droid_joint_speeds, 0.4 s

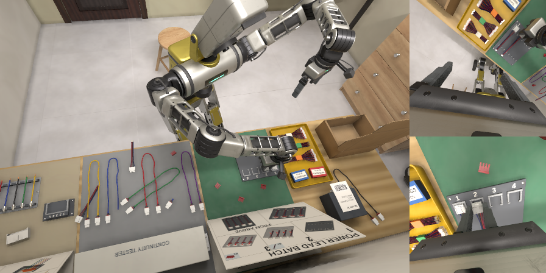R joints 104 3 -113 71 110 -75 87, 490 14 41, 0 0 -100, -42 -91 0, 23. L joints -26 136 57 100 -47 99 -134, 367 226 305, 0 0 -100, 0 -100 0, 110. Torso joints 305. Base. Camera 544 -455 914, -33 34 -88, 61 79 8

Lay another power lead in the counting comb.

[-0.02, 0.02, 0.00, 0.02, -0.01, 0.03, 0.02, 1.00, 0.00, 0.00, 0.00, 0.00, 0.00, 0.00, 0.00, 0.00, 0.000, 0.000, 0.000, 0.000]
